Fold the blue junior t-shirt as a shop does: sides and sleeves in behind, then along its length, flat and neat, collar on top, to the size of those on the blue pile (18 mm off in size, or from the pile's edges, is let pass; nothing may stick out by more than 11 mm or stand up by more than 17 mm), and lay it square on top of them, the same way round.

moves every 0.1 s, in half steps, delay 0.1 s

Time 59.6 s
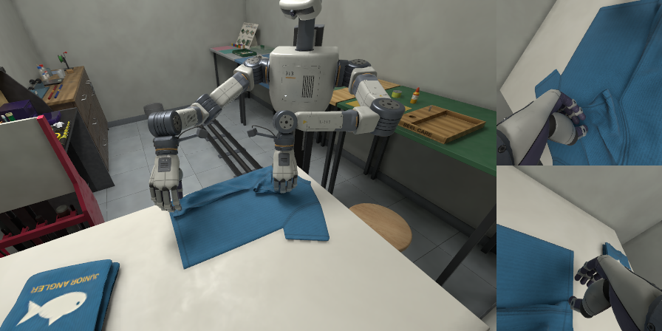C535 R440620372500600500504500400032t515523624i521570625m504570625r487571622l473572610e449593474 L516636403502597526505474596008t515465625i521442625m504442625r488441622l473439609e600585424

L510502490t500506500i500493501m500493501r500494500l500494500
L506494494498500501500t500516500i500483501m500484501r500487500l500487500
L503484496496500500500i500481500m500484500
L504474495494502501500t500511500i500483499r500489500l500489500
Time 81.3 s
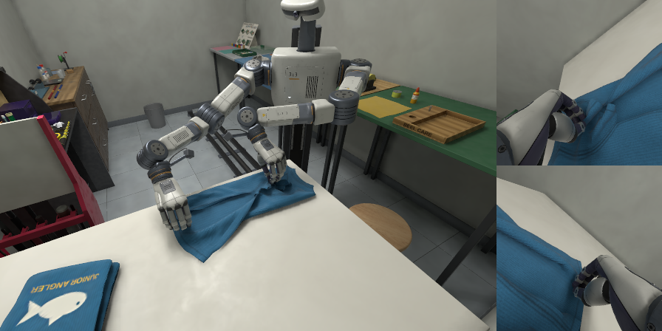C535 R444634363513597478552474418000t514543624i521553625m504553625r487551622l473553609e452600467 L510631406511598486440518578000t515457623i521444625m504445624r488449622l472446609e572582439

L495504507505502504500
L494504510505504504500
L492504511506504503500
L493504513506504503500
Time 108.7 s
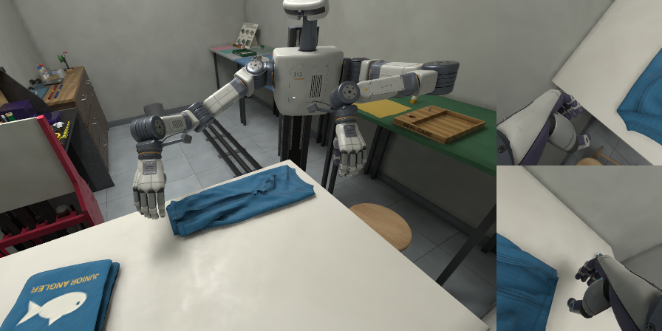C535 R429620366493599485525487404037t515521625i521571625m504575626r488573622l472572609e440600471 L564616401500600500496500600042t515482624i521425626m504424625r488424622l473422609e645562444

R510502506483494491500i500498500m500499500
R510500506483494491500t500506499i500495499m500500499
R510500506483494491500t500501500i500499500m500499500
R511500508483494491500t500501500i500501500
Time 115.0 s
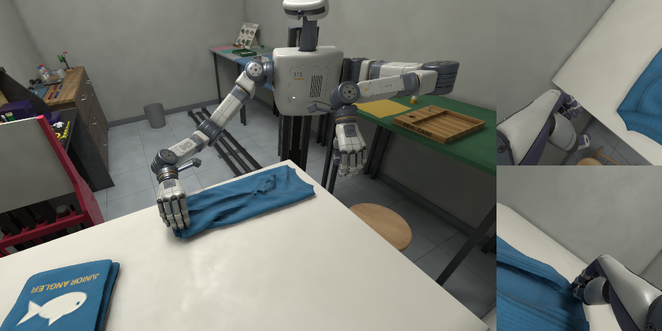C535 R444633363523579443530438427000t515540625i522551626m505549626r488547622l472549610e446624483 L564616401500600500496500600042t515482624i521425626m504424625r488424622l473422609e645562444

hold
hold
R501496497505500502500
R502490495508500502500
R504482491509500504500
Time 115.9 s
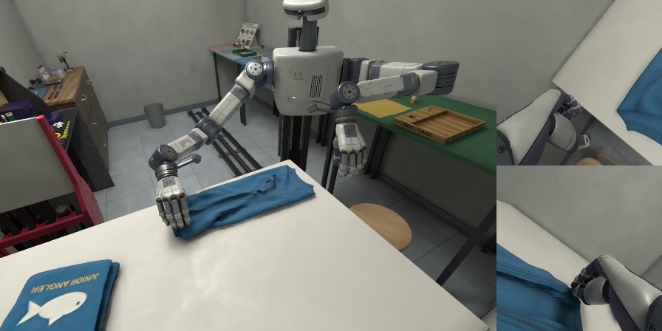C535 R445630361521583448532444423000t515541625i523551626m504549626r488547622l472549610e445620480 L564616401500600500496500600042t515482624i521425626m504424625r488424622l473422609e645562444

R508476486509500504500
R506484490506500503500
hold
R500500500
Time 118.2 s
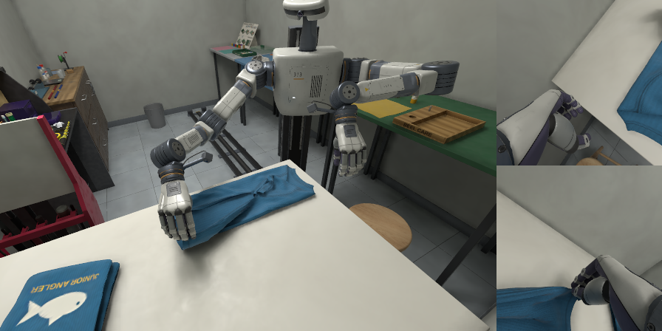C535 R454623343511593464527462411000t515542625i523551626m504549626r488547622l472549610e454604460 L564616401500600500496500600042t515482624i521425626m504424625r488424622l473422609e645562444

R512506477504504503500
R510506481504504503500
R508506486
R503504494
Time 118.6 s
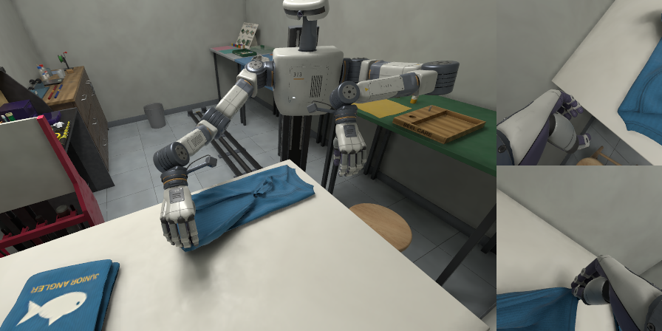C535 R456624339509594467525465410000t515542625i523551626m504549626r488547622l472549610e459600456 L564616401500600500496500600042t515482624i521425626m504424625r488424622l473422609e645562444

hold
hold
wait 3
R497500504
R493498508499498498500
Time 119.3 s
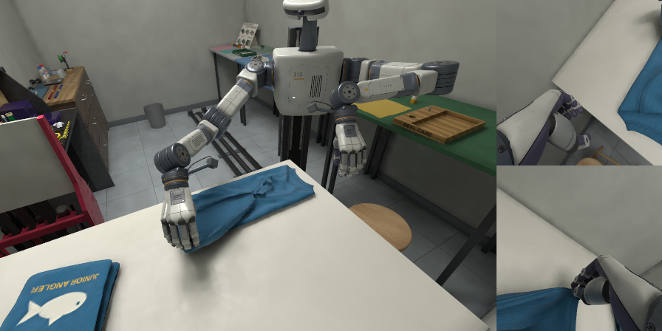C535 R456624339509594467525465410000t515542625i523551626m504549626r488547622l472549610e460599455 L564616401500600500496500600042t515482624i521425626m504424625r488424622l473422609e645562444

R490496515496498497500
R489496517495496498500
R488498523495496498500
R486498524494494497500
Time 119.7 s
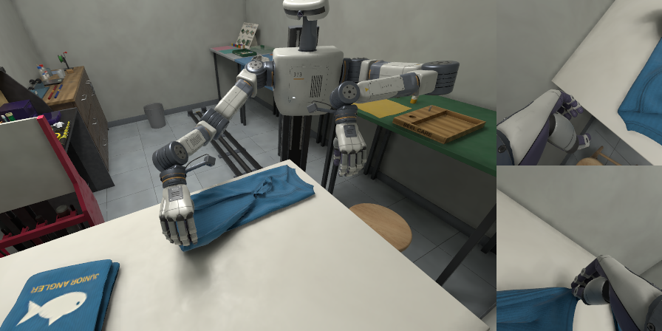C535 R454624341510593464526463411000t515542625i523551626m504549626r488547622l472549610e457602457 L564616401500600500496500600042t515482624i521425626m504424625r488424622l473422609e645562444

R484500529494494497500
R483500530494494497500
R482502533494494497500
R480502534491492496500
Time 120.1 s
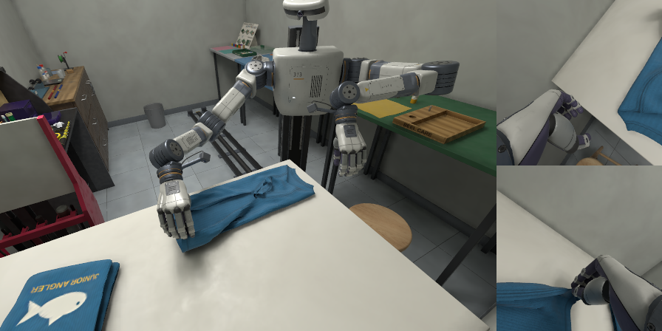C535 R452624347513591461529459413000t515542625i523551626m504549626r488547622l472549610e453606462 L564616401500600500496500600042t515482624i521425626m504424625r488424622l473422609e645562444

R480506534491492496500e472522536
R478508535491492496500
R480512534491494496500
R480514534491494496500
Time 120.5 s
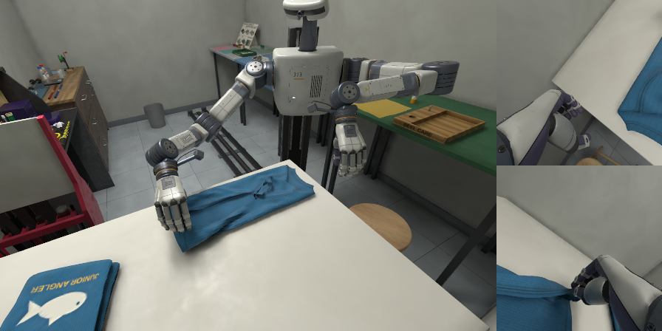C535 R448624353517588457532453418000t515542625i523551626m504549626r488547622l472549610e448610469 L564616401500600500496500600042t515482624i521425626m504424625r488424622l473422609e645562444

R482518533491492496500
R483518530492492498500
R486522528494492497500
R484522525494494497500
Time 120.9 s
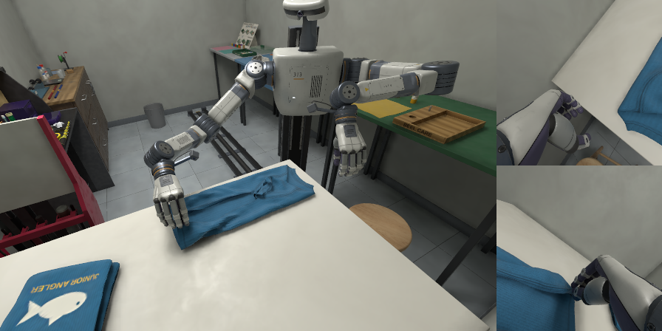C535 R445628359521585452535448422000t515541625i522551626m504549626r488547622l472549610e445615475 L564616401500600500496500600042t515482624i521425626m504424625r488424622l473422609e645562444

R486524524494494497500
R487522518492494498500
R491522517494496497500
R493520513494496497500
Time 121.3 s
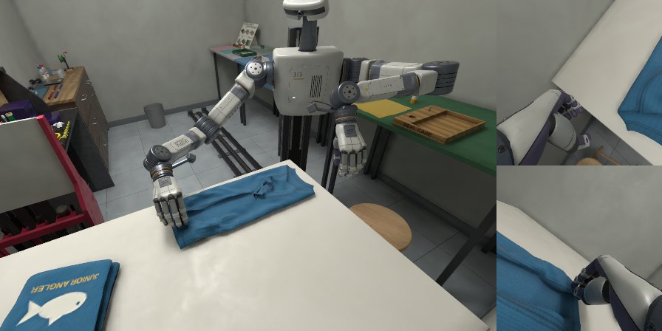C535 R442631363525583449536444426000t515541625i522550625m504549626r488547622l472549610e444619479 L564616401500600500496500600042t515482624i521425626m504424625r488424622l473422609e645562444

R494518510
R495514507497496499500
hold
hold
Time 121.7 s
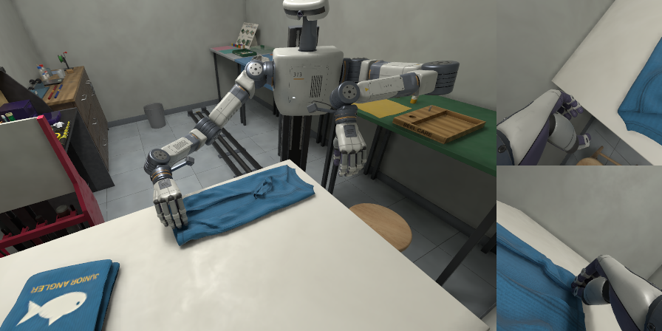C535 R441635365527581448537441428000t515541625i522550625m504549626r488547622l472549610e445621481 L564616401500600500496500600042t515482624i521425626m504424625r488424622l473422609e645562444

R500500500
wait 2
R499500498
R500500496
R498500492
R496502489
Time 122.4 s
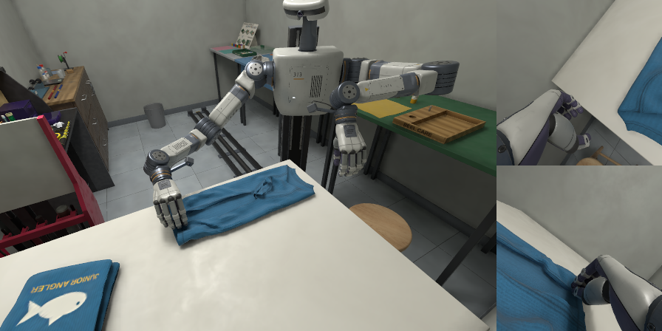C535 R441635364527581448537441428000t515541625i522550625m504549626r488547622l472549610e445621480 L564616401500600500496500600042t515482624i521425626m504424625r488424622l473422609e645562444

R495502487
R498502488
R497502490
R496502493
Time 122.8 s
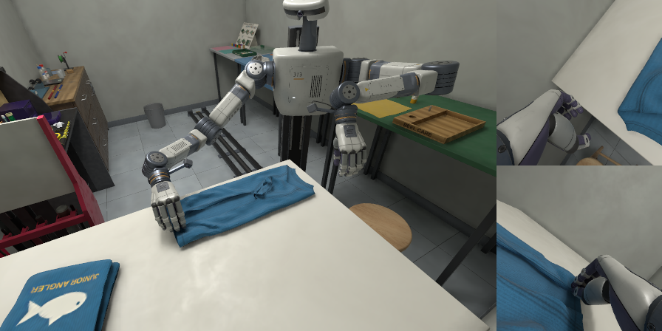C535 R441635362527581448537441428000t515541625i522550625m504549626r488547622l472549610e446619478 L564616401500600500496500600042t515482624i521425626m504424625r488424622l473422609e645562444

R499498494t502513494i498494497m500496497r500502500l500502500
R502498495t501504498i498500499m500502498r500506500l500505500
R503498496t500494499i499508500m500510499r500512500l500511500
R502496495t500495500i499505500m500507499r500508500l500507500
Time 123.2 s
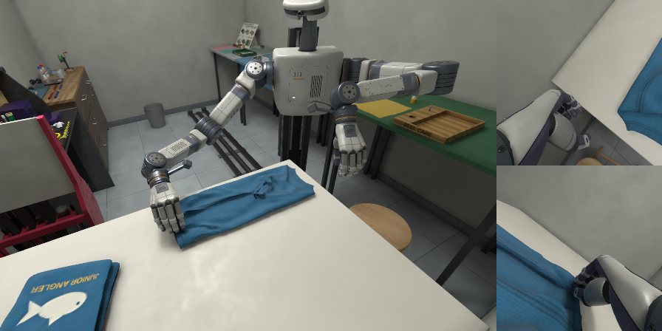C535 R440635361527581448537441428000t515542624i521553626m504551625r488550622l472552610e447618476 L564616401500600500496500600042t515482624i521425626m504424625r488424622l473422609e645562444

R502496495t501489500i500510499m500512499r500509500l500510500
R503496494t500493500i500506500m500506500r500506500
R503496496t500493500i500507500m500507500r500508500l500507500
R503494496t500495501i500505501m500504501r500506500l501506500
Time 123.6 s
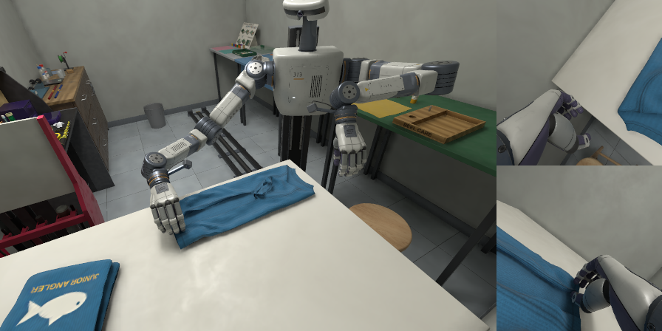C535 R441634360527581448537441428015t515532624i521562625m504562625r487561622l472563610e447618475 L564616401500600500496500600042t515482624i521425626m504424625r488424622l473422609e645562444

R498494501t500496500
R494494506t500498500
R488496511
R485494515
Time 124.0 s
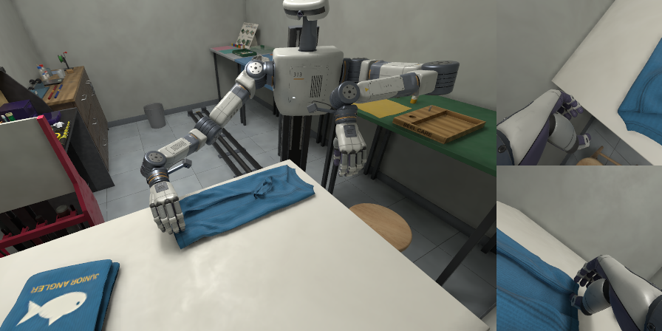C535 R440633360527581448537441428023t515528624i521566626m504566625r487566622l473568610e447617475 L564616401500600500496500600042t515482624i521425626m504424625r488424622l473422609e645562444

R483488519
R482480521
R482474521
R484468520
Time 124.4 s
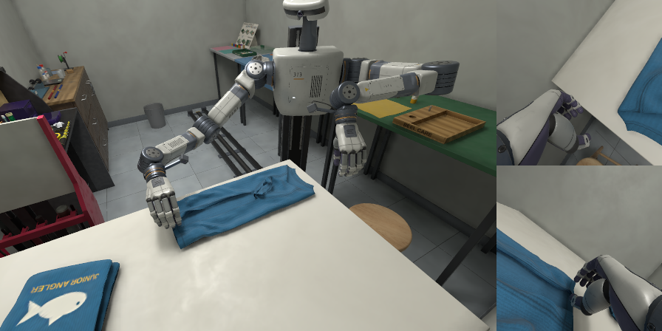C535 R437631364527581448537441428023t515528624i521566626m504566625r487566622l473568610e445618478 L564616401500600500496500600042t515482624i521425626m504424625r488424622l473422609e645562444

R487458521
R488452523
R488452520
R491458517
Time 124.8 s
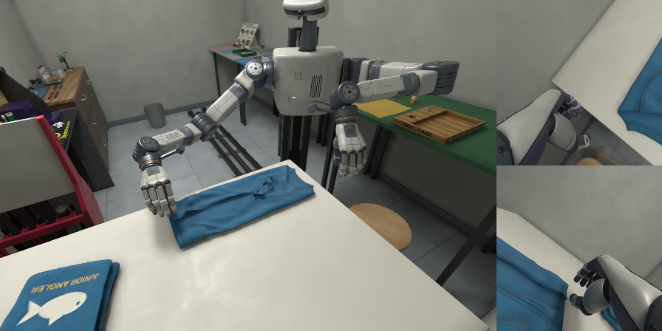C535 R435623368527581448537441428023t515528624i521566626m504566625r487566622l473568610e441616481 L564616401500600500496500600042t515482624i521425626m504424625r488424622l473422609e645562444

R496472509
hold
R500498500
hold
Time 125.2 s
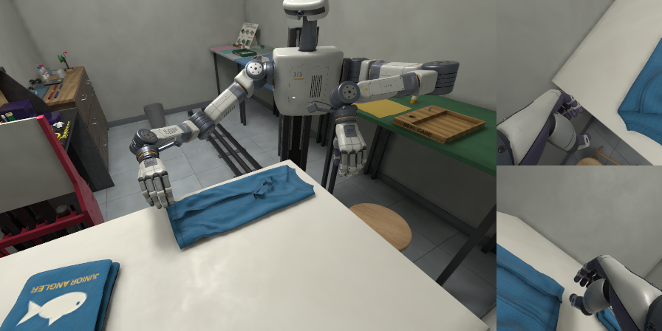C535 R434618369527581448537441428023t515528624i521566626m504566625r487566622l473568610e439615483 L564616401500600500496500600042t515482624i521425626m504424625r488424622l473422609e645562444

hold
R508498502502498503500
R519496505506496506500
R527494508509494509500e490488506
R530494509509494509500
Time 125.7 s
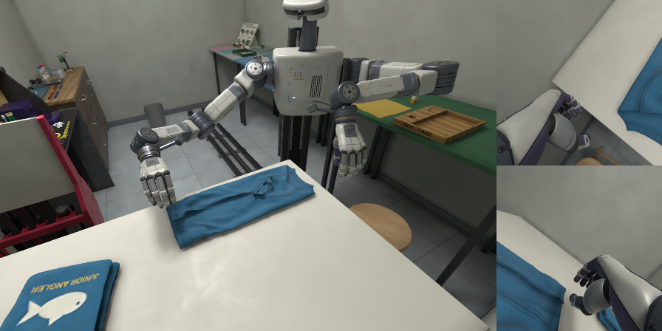C535 R436618370526583450540444427023t515528624i521566626m504566625r487566622l473568610e439614483 L564616401500600500496500600042t515482624i521425626m504424625r488424622l473422609e645562444

R535494510510492510500
R540494510513492511500
R544494512515490515500
R546494513515490515500
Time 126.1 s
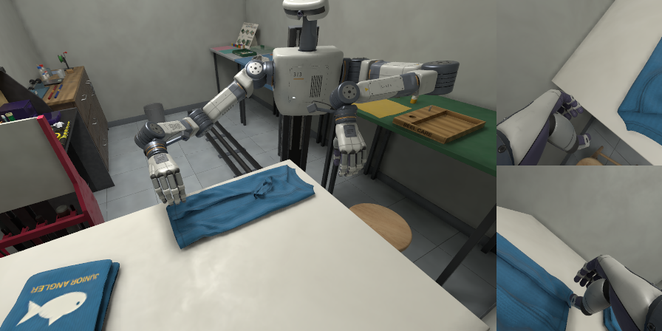C535 R442617372522588458547452426023t515528624i521566626m504566625r487566622l473568610e437612483 L564616401500600500496500600042t515482624i521425626m504424625r488424622l473422609e645562444

R551494513516488516500
R552494512516488516500
R555494513516488516500
R557496516519488517500
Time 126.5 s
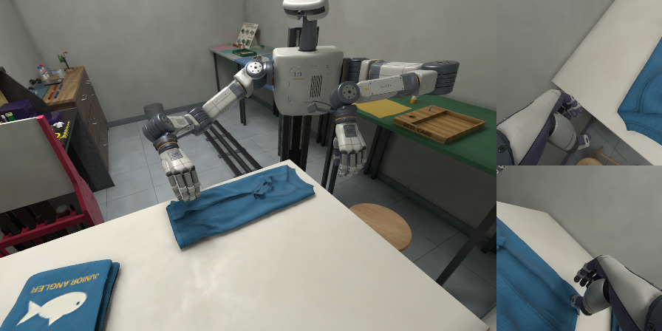C535 R452616375515594468557466425023t515528624i521566626m504566625r487566622l473568610e437609482 L564616401500600500496500600042t515482624i521425626m504424625r488424622l473422609e645562444

R560496517519486517500
R562496516520486519500
R563498515520486519500
R564500517520486519500
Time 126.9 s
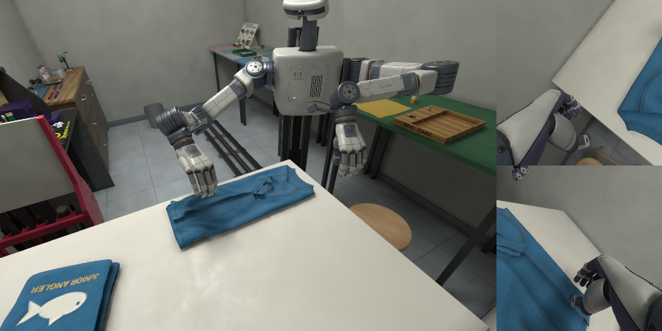C535 R462616379506598481566482427023t515528624i521566626m504566625r487566622l473568610e438607478 L564616401500600500496500600042t515482624i521425626m504424625r488424622l473422609e645562444

R564502517520486519500
R564502517520486519500
R564504517521486521500
R564506517521486521500
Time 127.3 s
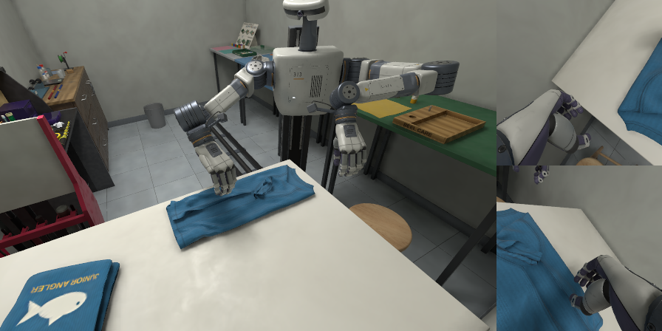C535 R474616382495600494574500432023t515528624i521566626m504566625r487566622l473568610e442604472 L564616401500600500496500600042t515482624i521425626m504424625r488424622l473422609e645562444

R564508517520486519500
R562508516520488519500
R562510516520488519500
R559512515520488519500
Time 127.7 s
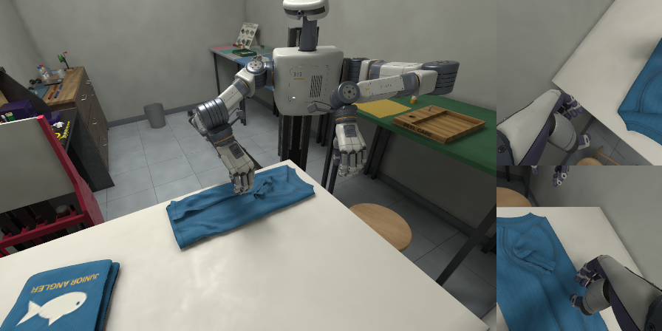C535 R485617386482598505578518440023t515528624i521566626m504566625r487566622l473568610e448601464 L564616401500600500496500600042t515482624i521425626m504424625r488424622l473422609e645562444

R557514516519486517500
R554516515518488515500
R549520514518488515500
R546522513515490515500
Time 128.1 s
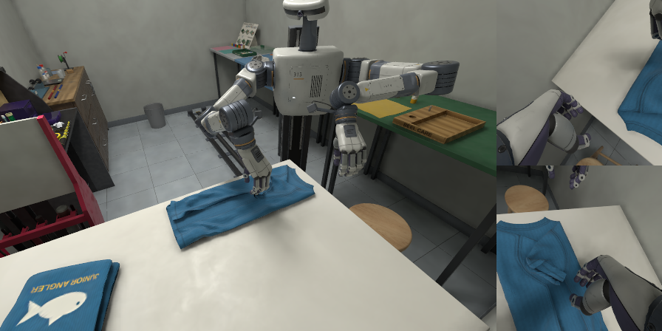C535 R495620389470594515580533449023t515528624i521566626m504566625r487566622l473568610e455599458 L564616401500600500496500600042t515482624i521425626m504424625r488424622l473422609e645562444

R542524513511492512500
R535526513507494508500
R526528510
R519528510
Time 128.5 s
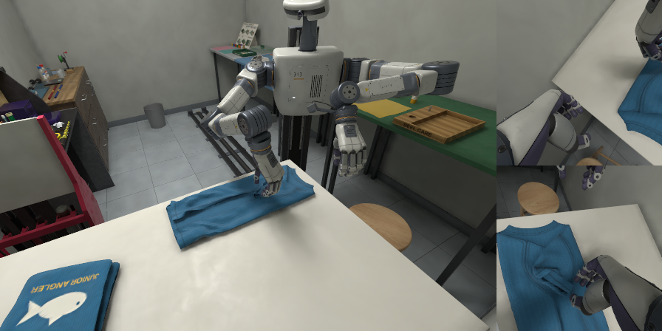C535 R502624392463591520579542456023t515528624i521566626m504566625r487566622l473568610e461600455 L564616401500600500496500600042t515482624i521425626m504424625r488424622l473422609e645562444

R513528507
R507526505
R499524503
R493522504
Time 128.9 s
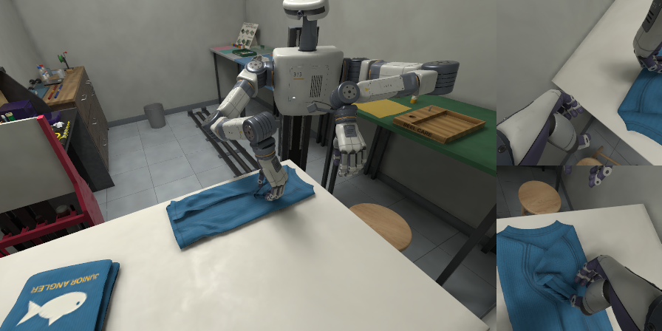C535 R505630393463591520580542457023t515528624i521566626m504566625r487566622l473568610e462603455 L564616401500600500496500600042t515482624i521425626m504424625r488424622l473422609e645562444

R488516507
R486512508
R483504510
R483502510
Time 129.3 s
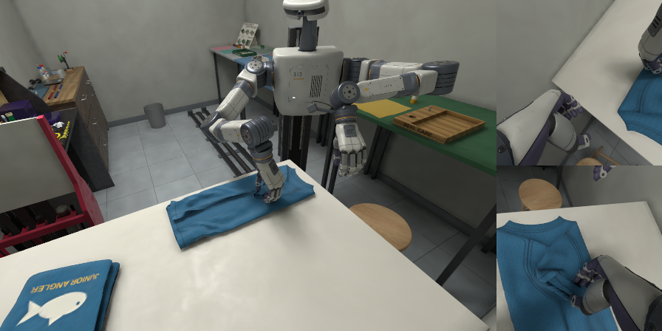C535 R503633394463591520580542457023t515528624i521566626m504566625r487566622l473568610e460605457 L564616401500600500496500600042t515482624i521425626m504424625r488424622l473422609e645562444

R481500511
R484500511
R488498507
R493500504
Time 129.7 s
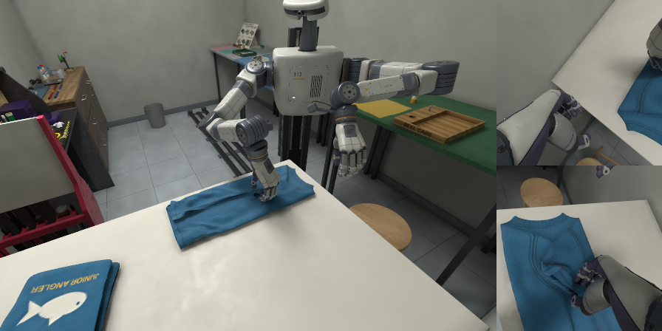C535 R499633396463591519580542456023t515528624i521566626m504566625r487566622l473568610e457605459 L564616401500600500496500600042t515482624i521425626m504424625r488424622l473422609e645562444

R498500501
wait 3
R503500498t500502500i500498500m500499500r500493500l500493500
R505502497t501507499i500495499m500498500
R505504497t500502500i500498499m500499500
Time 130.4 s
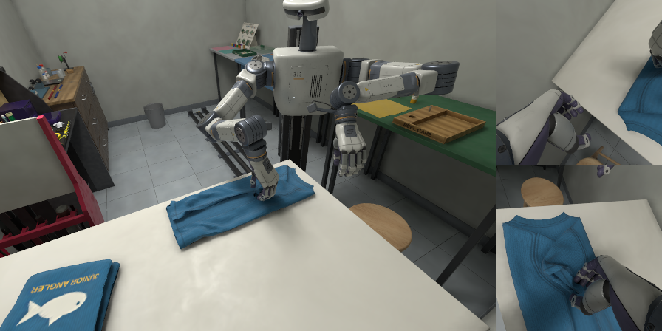C535 R499632396463591520580542456023t515528624i521566626m504565625r487565622l473567610e456605460 L564616401500600500496500600042t515482624i521425626m504424625r488424622l473422609e645562444

R505504497t500506499i500496499m500498500r500497500
R505504497t500502501i500496500m500495500l500499500
R505502497i500497501r500497500l500497500
R505502497t500502501i500497501m500495500
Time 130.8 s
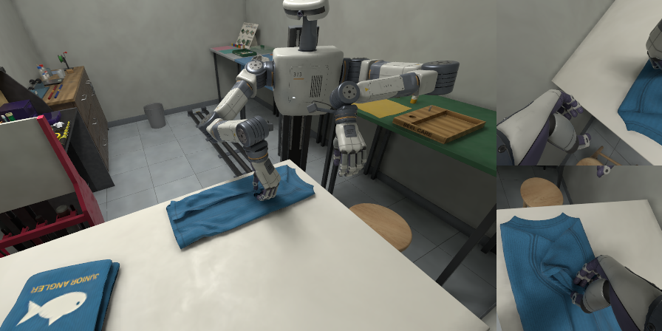C535 R500633396463591520580542457013t515534624i521561625m504563625r487559622l473561610e457606459 L564616401500600500496500600042t515482624i521425626m504424625r488424622l473422609e645562444

R505502497t500505500i500495500m500495500r500494500l500494500
Rt500506500i500494500m500495500l500494500
R503502498t500506500i500493500m500495500r500494500l500494500
Rt500505500i500494500m500494500r500494500l500494499
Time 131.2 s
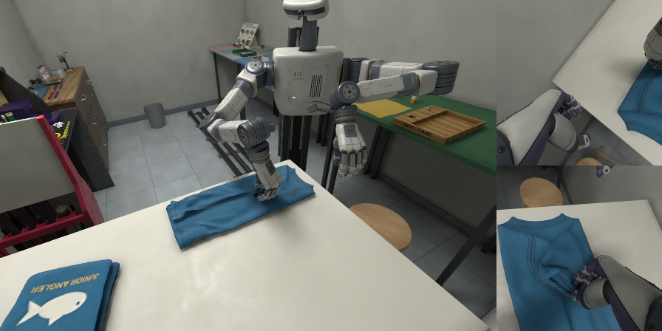C535 R501633395463591520580542456003t515538625i521556626m504556626r487554622l472555610e458606459 L564616401500600500496500600042t515482624i521425626m504424625r488424622l473422609e645562444

Rt500506500i500493499m500494500r500495500
Rt500507499i500493498m500494499l500497500
Rt500508499m500494499
Rt501511496i499493497m501496498
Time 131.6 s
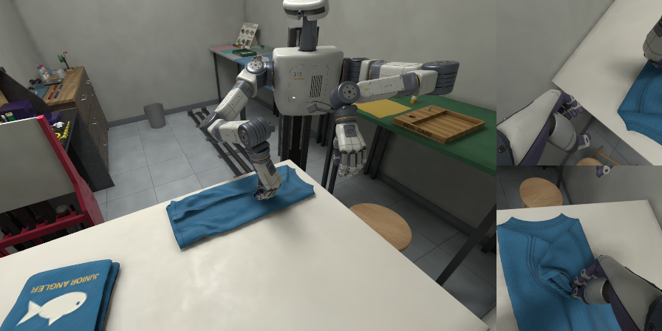C535 R501634395463591520580542456000t515539626i522552626m503551626r487548622l472550609e458606458 L564616401500600500496500600042t515482624i521425626m504424625r488424622l473422609e645562444

Rt502518493i498490496m501495497
Rt502525491i498487495m501491496
hold
hold
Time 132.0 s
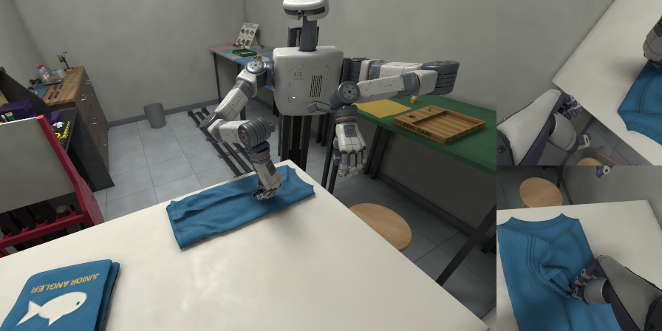C535 R501634395463591520580542456000t514540626i521550626m503551626r487547622l472549610e458606458 L564616401500600500496500600042t515482624i521425626m504424625r488424622l473422609e645562444

hold
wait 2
R498496501499500494500e488496507
R495490503495500487500
R490484506488500479500
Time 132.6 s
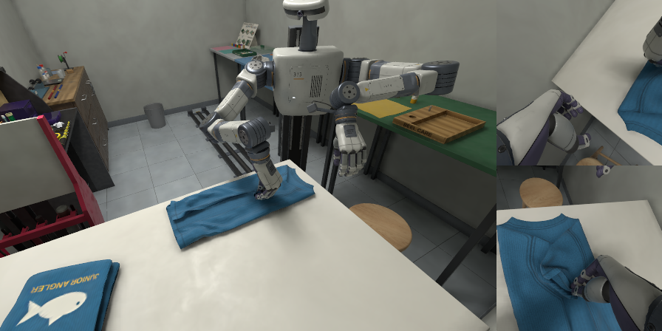C535 R501634395463591519580541457000t515542626i522550626m502550627r487547622l472549610e458606459 L564616401500600500496500600042t515482624i521425626m504424625r488424622l473422609e645562444

R486484508486500476500
R484484509484500472500
R483486510486500471500
R480486509484502472500
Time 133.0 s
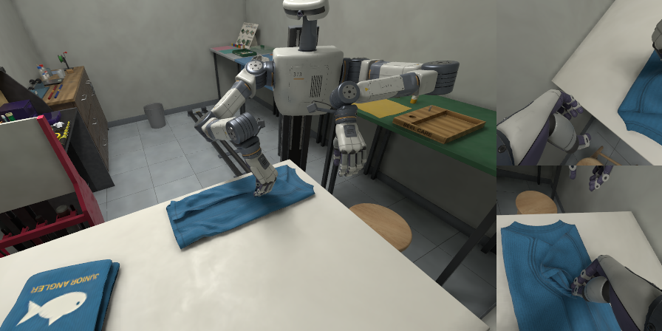C535 R500631396477597512585526454000t515542626i522550626m502550627r487547622l472549610e452607464 L564616401500600500496500600042t515482624i521425626m504424625r488424622l473422609e645562444

R480490509485502474500
R483494510487500477500
R486498508491500480500
R491498505
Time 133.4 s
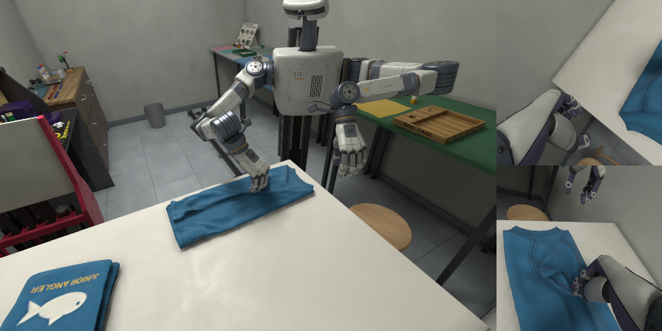C535 R497629397494600503587506452000t515542626i522550625m502550627r487547622l472549610e445611472 L564616401500600500496500600042t515482624i521425626m504424625r488424622l473422609e645562444

R497500502497500495500
hold
hold
hold
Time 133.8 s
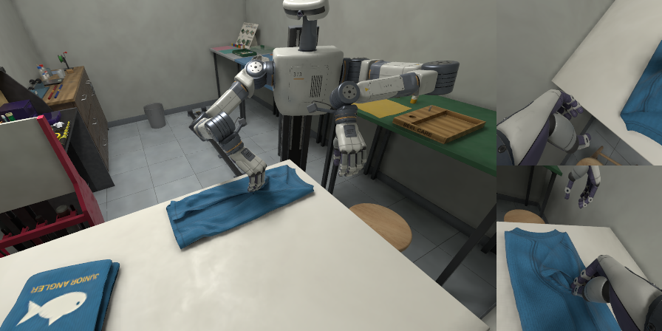C535 R496629398500600500588500452000t515542626i522550625m502550627r487547622l472549610e443612475 L564616401500600500496500600042t515482624i521425626m504424625r488424622l473422609e645562444

R498502501498500492500
R497504502494500485500
R493506504488500479500
R493508504486500476500
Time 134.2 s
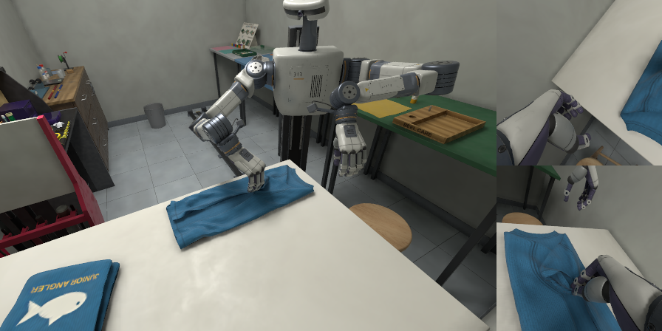C535 R496629398505600497588494452000t515542626i522550625m502550627r487547622l472549610e443614477 L564616401500600500496500600042t515482624i521425626m504424625r488424622l473422609e645562444

R495510503484500472500
R495510503483500470500
R497512502483500470500
R497512502483500470500
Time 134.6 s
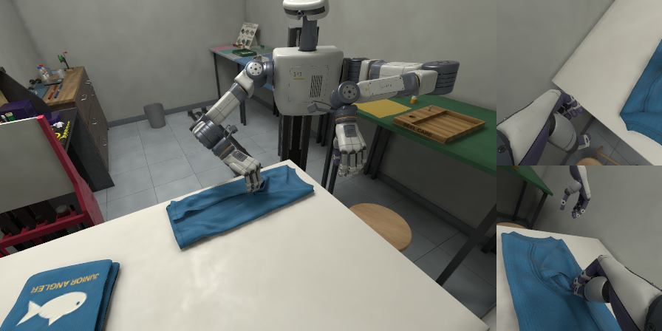C535 R495631398523596487585474454000t515542626i522549625m502550627r487547622l472549610e441619484 L564616401500600500496500600042t515482624i521425626m504424625r488424622l473422609e645562444

R497512502484500472500
R497510502484500472500
R498508501488500475500
R500508500491500480500
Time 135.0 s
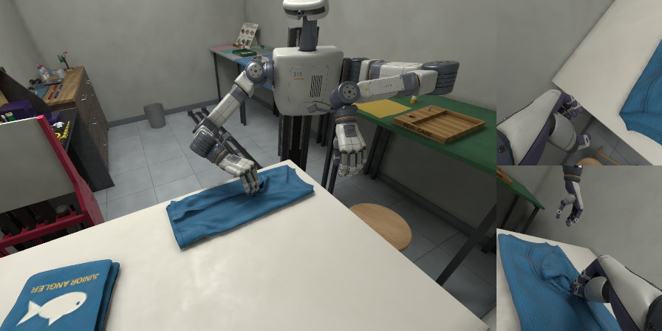C535 R495632398540589478578454458000t515542626i522549625m502550627r487547622l472549610e441625491 L564616401500600500496500600042t515482624i521425626m504424625r488424622l473422609e645562444

R500506500493500488500
hold
hold
hold
